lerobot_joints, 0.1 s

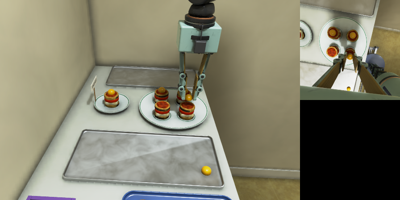R joints 37 29 128 1 23 51, 496 -343 110, 0 1 -100, -100 -3 0, 27. Torso joints 150. Camera 621 340 521, 2 -83 -55, -100 -4 3
{"j1.pos": 36.6, "j2.pos": 29.1, "j3.pos": 127.9, "j4.pos": 0.7, "j5.pos": 23.2, "j6.pos": 51.3, "grip.pos": 15, "t1.pos": 149.6}

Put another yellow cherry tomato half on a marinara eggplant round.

{"j1.pos": 36.4, "j2.pos": 29.7, "j3.pos": 128.3, "j4.pos": 0.0, "j5.pos": 22.0, "j6.pos": 52.0, "grip.pos": 15, "t1.pos": 149.6}
